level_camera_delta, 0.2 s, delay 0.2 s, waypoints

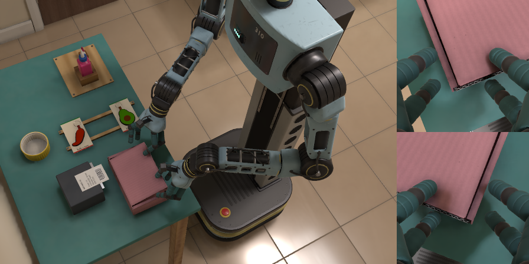R -84 1491 772, -36 84 -42, -76 0 65, 48, tips 19 -32 131, 19 32 131, -19 31 131, -19 -32 131. L -8 1492 628, -55 83 -5, -9 0 100, 48, tips 19 32 131, 19 -32 131, -19 -32 131, -19 32 131. Base. Camera 1574, 6 87 48, 100 -7 0

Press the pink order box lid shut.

R504521502500501499501t500500500i500500500m500500500r500500500 L504522502500500499501t500500501i500500501m500500500 B500500500
